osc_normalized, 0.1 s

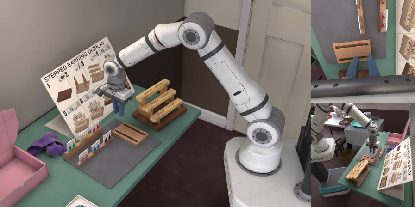R 591 -221 124, 0 0 -100, 81 -59 0, 20. Base. Camera 387 1021 1111, 4 -80 -60, -100 -4 -1

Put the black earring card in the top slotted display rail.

[0.075, 0.096, -0.055, -0.002, 0.006, 0.012, 0.64, 0.000, 0.000, 0.000]
